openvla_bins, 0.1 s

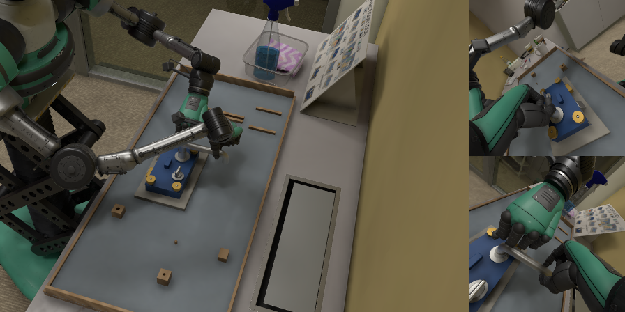R -43 -13 1357, -8 69 72, 26 -68 68, 5, tips 15 32 124, 16 60 125, 7 45 63, -10 41 57, -22 42 51. L -140 -43 1386, -12 77 62, 24 -58 78, 0, tips 35 -65 102, 21 -42 63, 5 -40 64, -10 -37 59, -22 -38 55. Base. Camera 1838, 8 -69 -72

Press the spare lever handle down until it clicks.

128 128 128 128 128 128 0 128 128 128 128 128 128 128 128 128 128 128 128 128 128 128 128 130 130 128 128 128 0 128 128 128 128 128 128 128 128 128 128 128 128 128 128 128 128 128 128
